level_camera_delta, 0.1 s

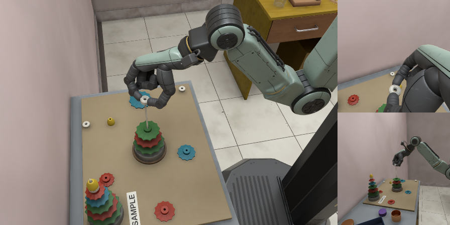R -58 551 462, -25 90 -37, -83 0 57, 6, tips 22 38 128, 24 72 131, 8 54 76, -14 52 67. Camera 782, 0 79 62, 100 0 0

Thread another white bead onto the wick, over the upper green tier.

R500500500500500500494t502505499i501493497m500500499r500500500
